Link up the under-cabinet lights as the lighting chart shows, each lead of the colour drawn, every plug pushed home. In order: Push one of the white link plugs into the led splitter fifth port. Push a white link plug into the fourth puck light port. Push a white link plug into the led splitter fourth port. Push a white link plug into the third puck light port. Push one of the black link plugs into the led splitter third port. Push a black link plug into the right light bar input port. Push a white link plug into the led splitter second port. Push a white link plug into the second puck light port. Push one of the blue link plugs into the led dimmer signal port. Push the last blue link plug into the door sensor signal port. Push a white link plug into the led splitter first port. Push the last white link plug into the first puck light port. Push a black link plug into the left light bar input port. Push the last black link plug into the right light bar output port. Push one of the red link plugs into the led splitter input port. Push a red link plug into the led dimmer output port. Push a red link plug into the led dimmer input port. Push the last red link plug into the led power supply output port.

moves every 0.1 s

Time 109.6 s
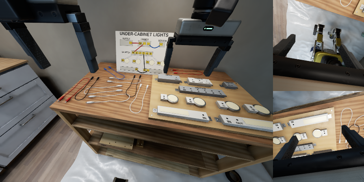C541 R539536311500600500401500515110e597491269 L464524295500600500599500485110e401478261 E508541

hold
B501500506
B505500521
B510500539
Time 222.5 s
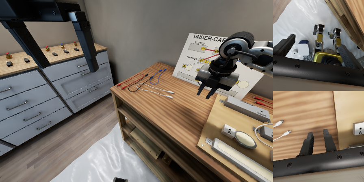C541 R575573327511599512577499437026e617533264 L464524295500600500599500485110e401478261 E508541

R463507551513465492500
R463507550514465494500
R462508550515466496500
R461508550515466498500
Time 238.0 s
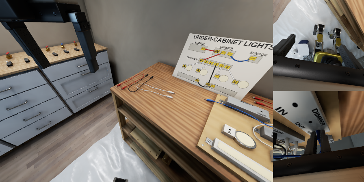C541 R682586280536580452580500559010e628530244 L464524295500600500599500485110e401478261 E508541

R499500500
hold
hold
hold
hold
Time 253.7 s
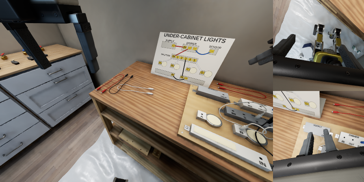C541 R619538335503582557600500494026e628518237 L464524295500600500599500485110e401478261 E509541

B500500422
B500500421
B500500421
B500500423
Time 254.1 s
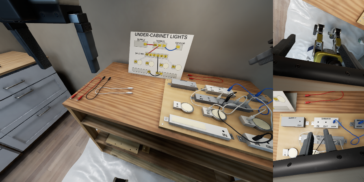C541 R619538335503582557600500494026e628518237 L464524295500600500599500485110e401478261 E508541

B500500427
B500500433
B500500440
B500500448
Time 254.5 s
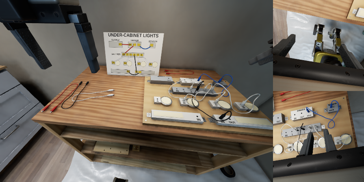C541 R619538335503582557600500494026e628518237 L464524295500600500599500485110e401478261 E508541

L499500500 B500500458
B500500469
R499500501 B500500481
hold
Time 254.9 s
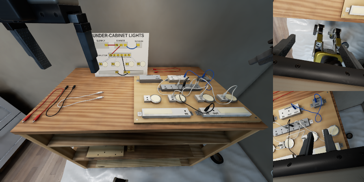C541 R619538335503582557600500494026e628518237 L464524295500600500599500485110e401478261 E508541

R499500501 L499500500
R499500501
hold
hold
hold
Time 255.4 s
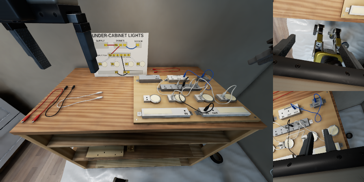C541 R618538336503582557600500494026e628518237 L464524295500600500599500485110e401478261 E508541

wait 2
L498499501500498500500
L495497503501496499500
L492495506502493497500
L488494508503490496500e491504490
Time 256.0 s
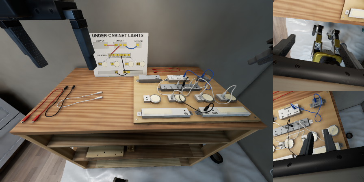C541 R618538336503582557600500494026e628518237 L462523296502600502600498491110e399479260 E508541

L484493510503488496500e490505487
L481491512503485495500e488507486
L477490513503482493500e485510485
L473489513503481492500e483513483
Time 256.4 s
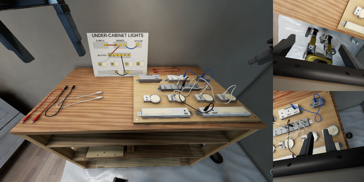C541 R618538336503582557600500494026e628518237 L454520301509599507599490513110e393482254 E508541

L469490513503479491500e482516483
L466492513503477489500e481519482
L464493513502476487500e480522483
L462496513501476486500e481526485
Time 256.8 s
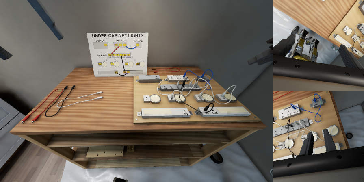C541 R618538336503582557600500494026e628518237 L439516307522596516586473544110e385490246 E508541

L461500513499476486500e482529488
L462505512498476485500e483531490
L464509513496476483500e484533494
L467514514494477483500e485537498
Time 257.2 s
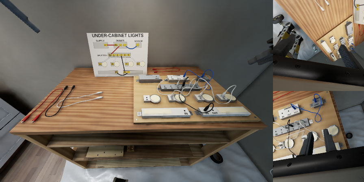C541 R618538336503582557600500494026e628518237 L423517312537590524557458571110e377504242 E508541

L471518516493479483500e488537504
L478522517491481483500e491536508
L485525519490483484500e494534513
L492527521488485486500e496535519
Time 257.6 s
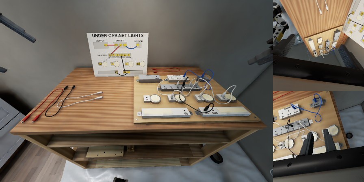C541 R618538336503582557600500494026e628518237 L413526320552581526522458588110e373520245 E508541

L500527523487487487500e500531524
L508527525487489489500e503527528
Re499499500 L514525526486491491500e506523531
L520522527486493494500e508517534
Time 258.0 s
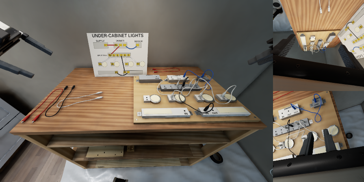C541 R618538336503582557600500494026e628518237 L416538330562576520501474597110e374532257 E508541

L525518528486493497500e512511537
Re500500500 L529516526487494499500e514505536
L529512523488495502500e514498532
L529508521490495504500e516494533
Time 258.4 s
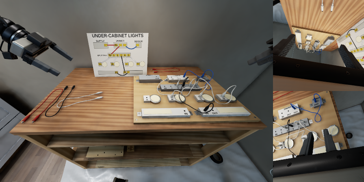C541 R618539336503582557600500494026e628518237 L427545341562578510492494599110e380535272 E508541

L528505520491495506500e517491530
Re500499499 L526503518492495508500e518486527
L523500517494495510500e518481523
L519497515496494510500e518481522
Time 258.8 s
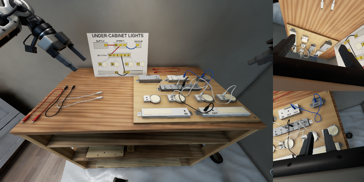C541 R618539336503582557600500494026e628517237 L438546349552585504484505599110e388529285 E508541

L516495513497494510500e516481516
L513494512498494510500e516481514
L511493511499493510500e515481512
L509492509500494510500e513482508
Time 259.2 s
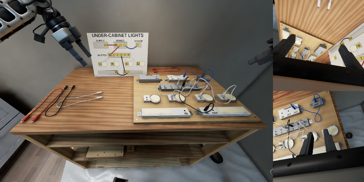C541 R618538336503582557600500494026e628517237 L444543354538592505474506596110e395520291 E508541

L506492508501494509500e512483507
L503493507501495507500e510486505
L502494505501496506500e508489504
L501495504500497504500e506491502
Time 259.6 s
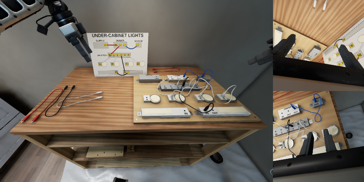C541 R618538336503582557600500494026e628517237 L446540357527596508467501594110e400514293 E508541

L501496503500498503500
hold
L500500500501499501500
hold
